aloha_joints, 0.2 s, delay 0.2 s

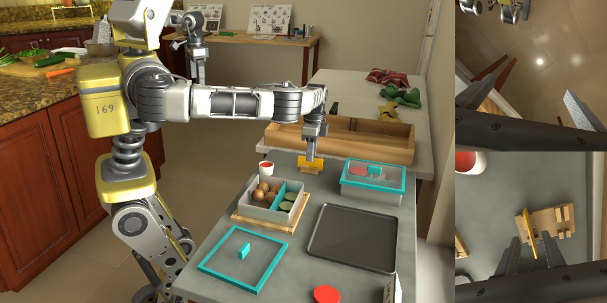R joints 85 19 -100 66 -90 78 -90, 543 -106 62, 0 0 -100, 68 74 0, 34. L joints 0 110 17 136 -65 86 -131, 274 296 250, 0 0 -100, 0 100 0, 110. Torso joints 428. Base. Camera -46 -1061 637, 27 85 -45, 95 -32 -4
[-0.006, 1.919, 0.294, 2.381, -1.128, 1.507, -2.293, 1.00, 1.480, 0.328, -1.737, 1.147, -1.572, 1.355, -1.572, 0.31, 0.428, 0.000, 0.000, 0.000]

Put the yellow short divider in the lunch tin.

[-0.007, 1.919, 0.294, 2.381, -1.128, 1.507, -2.293, 1.00, 1.464, 0.323, -1.742, 1.135, -1.579, 1.340, -1.585, 0.31, 0.428, 0.000, 0.000, 0.000]
